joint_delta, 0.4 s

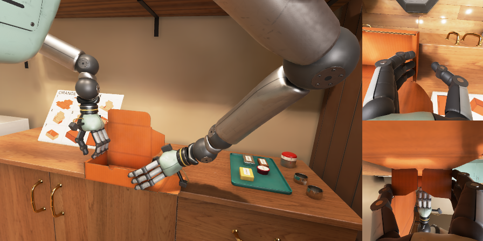R joints 50 55 -99 89 -10 29 -57, 463 -126 41, 13 87 -48, -99 9 -10, 121, tips 0 -75 145, 23 66 147, 0 64 147, -23 63 149. L joints 85 23 -114 97 -63 -7 71, 476 90 77, 0 -3 -100, 5 100 -3, 34, tips 0 28 145, 23 -24 145, 0 -24 145, -23 -24 146. Torso joints 834. Base. Camera -112 -347 354, 96 17 -21, 19 -98 6

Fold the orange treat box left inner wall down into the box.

R501500501497499504502485t500524505i500479503m500484502r500491501 L494480478475507500502507t500500500i500493503m500493503r500493503 T498 B500500500
